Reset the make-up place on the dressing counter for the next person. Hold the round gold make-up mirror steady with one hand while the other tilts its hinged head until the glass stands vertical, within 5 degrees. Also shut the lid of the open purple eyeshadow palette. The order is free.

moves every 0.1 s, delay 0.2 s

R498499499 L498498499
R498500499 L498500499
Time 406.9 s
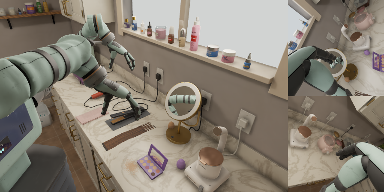C531 R482582359500600500599500484081t513490603i518589604m503590605e438533290 L473582445500600500401500516080t513510603i518411604m503411605e405578491

R499503499e498501502 L499503499e499504500
R499508499e497504502 L499508499e499508500
R499513499e497510502 L499513499e499514500
R499516499e497514502 L499516499e499517500
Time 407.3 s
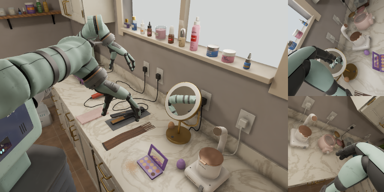C531 R482583359499600500599501484081t513490603i518589604m503590605e438533290 L473584445500600500401500516080t513510603i518411604m503411605e405579491

R499520498e498517502 L499519498e500521500
R499523498e500518501 L499523498e500525500
R499522499e501518501 L499522499e500524500
R498519499e501517502 L499518499e501521500
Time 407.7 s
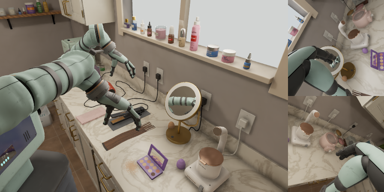C531 R482593359499600500599501484081t513490603i518589604m503590605e437539291 L474593445500600500401500516080t513510603i518411604m503411605e404586491

R498518499e501517501 L498517499e501521500
R499516499e501517501 L498516499e502520500
R499517499e502518501 L499518499e502521500
R499517499e502518501 L499518499e502521500
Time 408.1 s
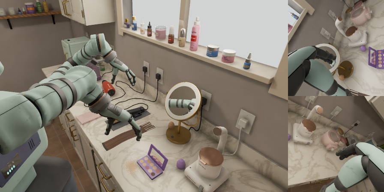C531 R482602359500600500599500484081t513490603i518589604m503590605e438547291 L474602445500600500401500516080t513510603i518411604m503411605e404596491

R499518499e502518501 L499518499e502522500
R499518498e502518500 L499518499e503522500
R498519498500500501500e503518500 L499518499500500501500e503522500
R498519499e503518501 L498518498e503521500
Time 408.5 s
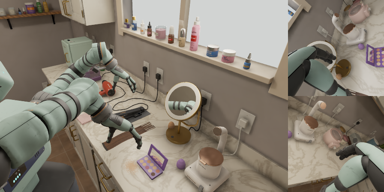C531 R482611359499600500599501484081t513490603i518589604m503590605e439555291 L474612445500600500401500516080t513510603i518411604m503411605e405606491

R499519499e504519501 L498518498e502523500
R499518499e504519500 L499518499e503523500
R499518499e504519500 L499518499e502523500
R499519499e504519500 L499519499e502524500
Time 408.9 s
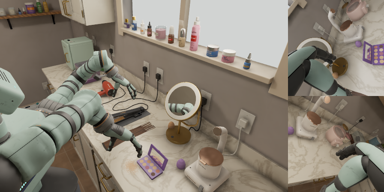C531 R482620359499600500599501484081t513490603i518589604m503590605e440564291 L474621445499600500401499516080t513510603i518411604m503411605e406616490

R498519499e505519500 L499519499e502524500
R498517499e504518500 L499516499e502521500
R499518499e504519500 L498517499e502522499
R499520499e506521500 L498520499e503525499
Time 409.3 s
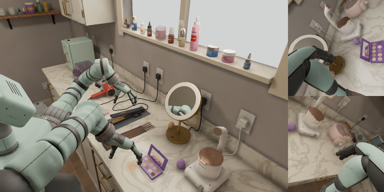C531 R482629359499600500599501484081t513490603i518589604m503590605e442572290 L474629445499600500401499516080t513510603i518411604m503411605e407626490

R498519499e505520500 L499519499e503524499
R498519500e505520500 L498519499e502524499
R498519500e505520500 L497519499e501524499
R498516499500500499500e504519500 L498516499e502522499
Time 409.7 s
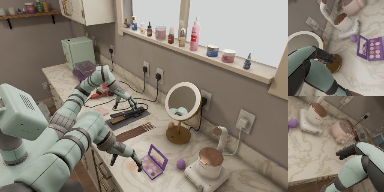C531 R482638359499600500599501484081t513490603i518589604m503590605e444580290 L474639445499600500401499516080t513510603i518411604m503411605e408636490

R497511499e502516500 L498511500e503518499
R497506499e501510500 L497506499500500499500e500511499
R497501499e500503501 L497501499e497503500
hold
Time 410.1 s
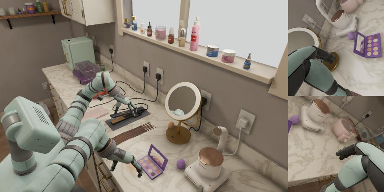C531 R482645359499600500599501484081t513490603i518589604m503590605e445589290 L474646445499600500401499516080t513510603i518411604m503411605e409646489

hold
hold
hold
R503500498501498498500 L506503496500502500500t500499500i500501500m500501500
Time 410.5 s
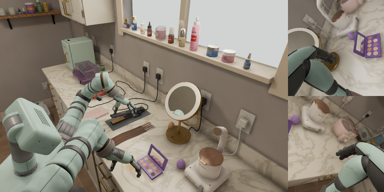C531 R481645359500600500599500484081t513490603i518589604m503590605e444589290 L473645445500600500401500516080t513510603i518411604m503411605e408647489

R505499497502495496500 L512506492500504500500t500494501i500506501m500507500
R507499495503492495500 L519510488501506500500t500489501i500511501m500512500
R510500494504490493500 L526513485501508500500t500485501i500514501m500512500
R513500494505488491500 L532516482500510500500t500487500i500512500m500512500
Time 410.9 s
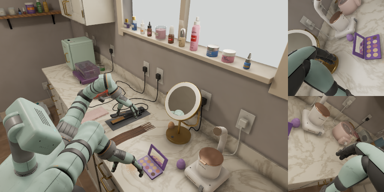C531 R483645359503600502599497489081t513490603i518589604m503590605e445589288 L477648443500600500402500520079t513507604i518415605m503415605e410646489

R515500493505486490500 L535517480499511499500t500489500i500511500m500512500
R515500492505486490500 L536518480500512499500t500488500i500510500m500512500
R514500493505486490500 L537519480500512499500t500487500i500511500m500512500
R515499493506486490500 L537519480500512499500t500489500i500512500m500512500
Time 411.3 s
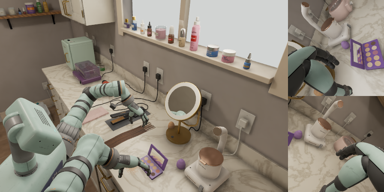C531 R490645357516598511598483508081t513490603i518589604m503590605e446594278 L492655435499600500406499535048t513491605i518431606m504430605e419642488

R515499492506486491500 L536518480500511499500t500490500i500513500m500512500
R515500492505486491500 L534517481499510499500t500490500i500513500m500512500
R515500492505486490500 L531515483499510498500t500490500i500507500m500506500
R515500493506486490500 L526512486500508498500t500496500i500505500m500506500
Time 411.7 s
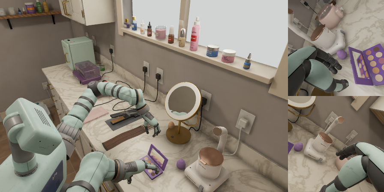C531 R498645354526594523591468527081t513490603i518589604m503590605e448601266 L509664427498600501414498551020t513478605i518445606m504445606e429629483

R516500493506485490500 L521510488500506499500t500497499i500502499m500501499e521484481
R516500493506485490500 L515507491500505499500t501493498i500506498m500504499
R516500493506486490500 L510505493500504499500t500498500i500501500m500501500
R515500493506486490500 L504502496t500495499i500504499m500502500
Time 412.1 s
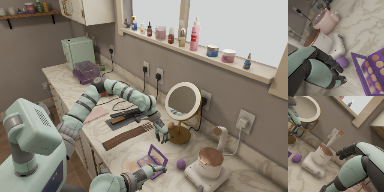C531 R505645352533587537577452543081t513490603i518589604m503590605e449612256 L520670421499600501421499561006t513471604i518452605m504451605e439619474

R515499492506486490500 Lt501489496i499507497m500504498
R516500492506486490500 L498498499t499501500i500498500m500499500
R516500493505486490500
R515500494505487491500 Lm500498501
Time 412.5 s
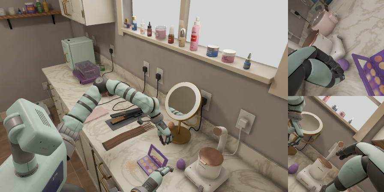C531 R513645349536578552558438553081t513490603i518589604m503590605e449622249 L522671420500600501422500563000t513464603i517456604m504455604e442618471

R513499495505488491500
R511499495504490492500
R508499496503492494500
R506499497503494496500
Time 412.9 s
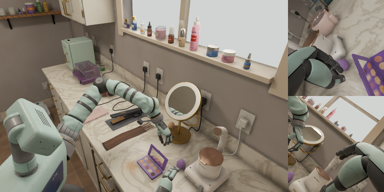C531 R520646347535569564538427557081t513490603i518589604m503590605e450623250 L522671420500600501422500563003t512468604i518452605m504452605e442617471

R504499498502496497500
R501499498501498498500
R499499499
R499499499500500500500
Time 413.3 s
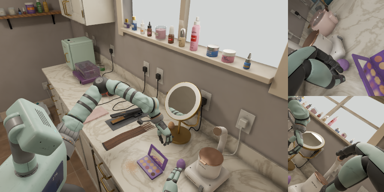C531 R523646346534564569528423558081t513490603i518589604m503590605e452623252 L522671420500600501422500563003t512468604i518452605m504452605e441617471

hold
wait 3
R498498499 L498498499
R497497499 L497497499
R497497499
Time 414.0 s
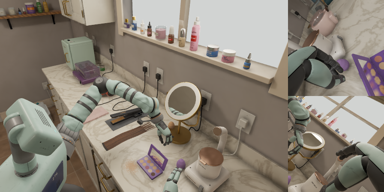C531 R523646346533564569528423558081t513490603i518589604m503590605e452624252 L522671420500600501422500563003t512468604i518452605m504452605e441617471

hold
L499498499
hold
L499503499
L500515501
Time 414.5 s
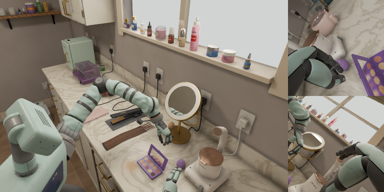C531 R523645346533564569528423558081t513490603i518589604m503590605e451623251 L522671420500600501422500563003t512468604i518452605m504452605e441617471

L499526502
L496532500
L490530495
L481517488
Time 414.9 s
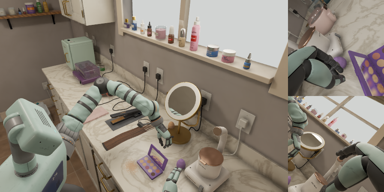C531 R523645346533564569528423558081t513490603i518589604m503590605e451623251 L522678420500600501422500563003t512468604i518452605m504452605e442618471

L475504482
L472498480
L472499480
L473504481
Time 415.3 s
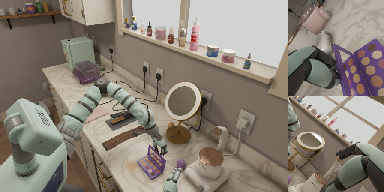C531 R523645346533564569528423558081t513490603i518589604m503590605e451623251 L515687416500600501422500563003t512468604i518452605m504452605e442619472

L476509482
L480512485
L485512489
L490510494
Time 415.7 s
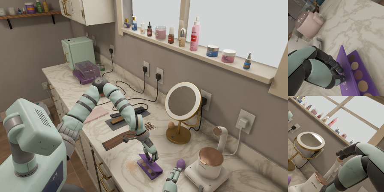C531 R522645346533564569528423558081t513490603i518589604m503590605e451623252 L504689407500600501422500563003t512468604i518452605m504452605e440619473

L495508497
L498507499
L498507500
L499509500t501501501
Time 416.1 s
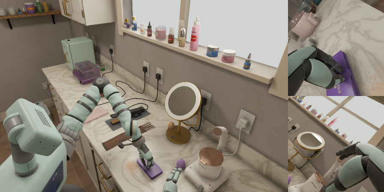C531 R523645346533564569528423558081t513490603i518589604m503590605e452623252 L500694404500600500422500563003t512468604i518453605m504452605e441618472

L499509500i500499501
L500510501t502499500i500500501
Lt504494498i500503499m500502499
L500510502t504490497i500505498m500503499
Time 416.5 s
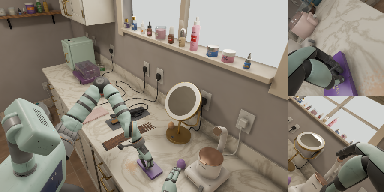C531 R522645346534564569528423558081t513490603i518589604m503590605e452623252 L500695404501600500422500563002t510468604i518453605m504453605e442617471

Lt504491497i500504498
L501506503t504494499i500501500m500499500
L504498503t504507502i500489502m500490502
L506487505t502522503i501476503m500483502
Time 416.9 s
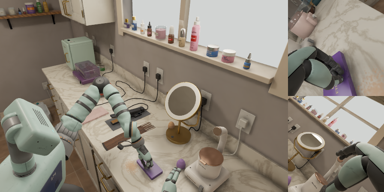C531 R522645346533564569528423558081t513490603i518589604m503590605e452623252 L499695404500600501422500563000t509466602i517458603m504455604e443617470

L507474509502500497500t501528502i501473502m500475501
L508469514506500494500i500480500
L512477520510501491500
L516487524513501489500e498504503
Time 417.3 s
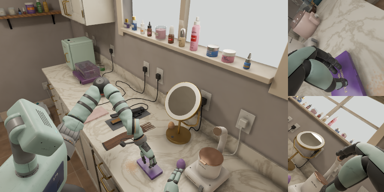C531 R523646346533564569528423558081t513490603i518589604m503590605e452623252 L503690406501600502422500563031t512482605i518438606m504439606e440618473

L518492525514501488500
L518493525514501488500
L518492525514501488500
L517492525514500488500
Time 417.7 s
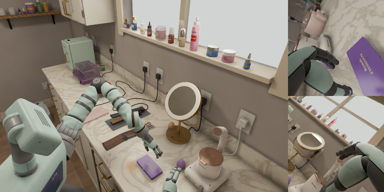C531 R522645346533564569528423558081t513490603i518589604m503590605e451623251 L510684417517597519423501564053t512493605i518428605m504428605e437621476

L516492526514500488500
L516492525514501488500
L517493525514501488500
L517493526514501488500
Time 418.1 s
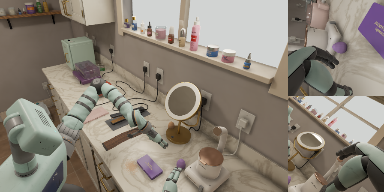C531 R522645346533564569528423558081t513490603i518589604m503590605e451623251 L519681429534586538424501565053t512494605i518428605m504428605e435623477

L517493526514501488500
L517495525514501488500
L517498524514501488500
L517501522514501488500
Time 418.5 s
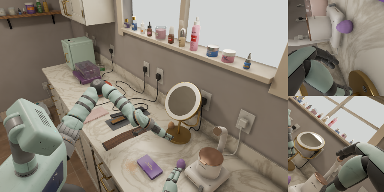C531 R523645346533564569528423558081t513490603i518589604m503590605e451623252 L528678441549569554425501567053t513494605i518428605m504428605e435624478

L515505518512501489500
L512507514510501491500
L508506510508500494500
L505503506505500496500
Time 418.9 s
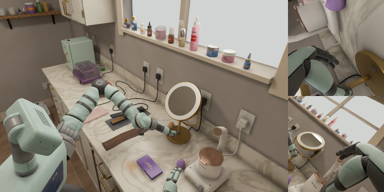C531 R523645346533564569528423558081t513490603i518589604m503590605e451623252 L536678452560548565426500568053t513494605i518428605m504428605e438623476

L501500502
hold
hold
hold
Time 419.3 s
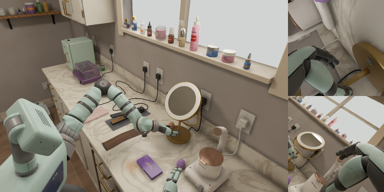C531 R523645346533564569528423558081t513490603i518589604m503590605e451623251 L539681455563538568427500568053t513494605i518428605m504428605e441622474

L510499510501501499500t500499500i500501500m500502500
L521501520t500495500i500504500m500505500
L521505521m500505500
L517507518i500504500m500505500
